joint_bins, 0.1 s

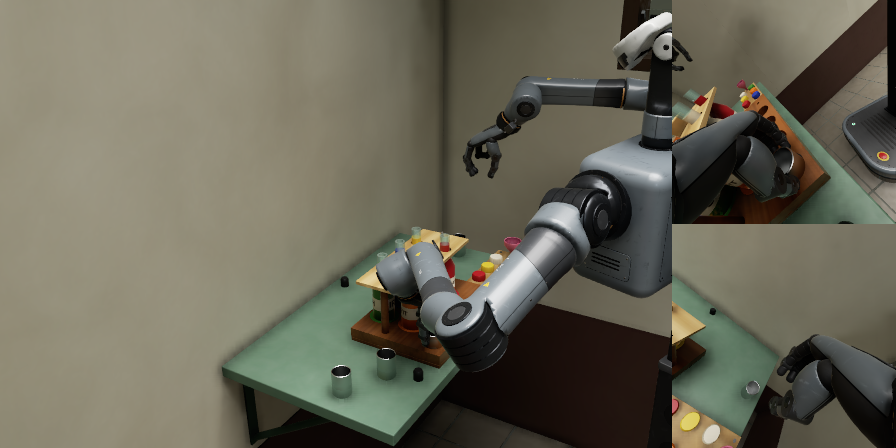R joints 70 74 -62 96 -100 57 -156, 613 -176 264, 0 0 -100, 96 29 0, 32, tips 17 23 123, 26 71 125, 6 71 124, -13 40 66. L joints -12 69 -11 129 88 -62 -53, 374 248 59, 0 0 -100, -16 99 0, 37, tips 16 -19 124, 26 -73 124, 6 -73 125, -13 -42 56. Torso joints 706. Base. Camera -596 1237 960, 73 -55 -41, -62 -78 -5

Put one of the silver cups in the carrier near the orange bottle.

128 128 128 128 128 128 128 85 128 128 128 128 128 128 128 128 128 128 128 128 127 128 129 128 129 128 128 110 128 128 128 128 127 128 128 127 128 128 128 128 128 128 128 128
